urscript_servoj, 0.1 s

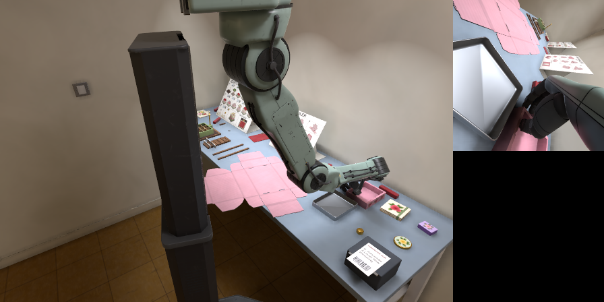R joints -13 22 60 43 -69 -116, 615 261 32, 38 14 -91, -34 94 0, 22, tips 20 35 149, 31 77 150, 8 77 150, -13 48 80. Torso joints 784. Base. Camera -96 -574 824, 15 85 -50, 98 -20 -5
servoj([-0.2332, 0.3843, 1.0408, 0.7456, -1.2023, -2.0236])
rq_move(206)
set_thumb([0.020, 0.035, 0.149])
set_index([0.031, 0.077, 0.150])
set_middle([0.008, 0.077, 0.150])
set_ring([-0.013, 0.048, 0.080])
set_torso([0.784])
set_base([0.000, 0.000, 0.0000])

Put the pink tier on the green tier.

servoj([-0.2325, 0.3852, 1.0296, 0.7486, -1.1937, -2.0320])
set_thumb([0.020, 0.035, 0.148])
set_base([0.000, 0.000, -0.0004])
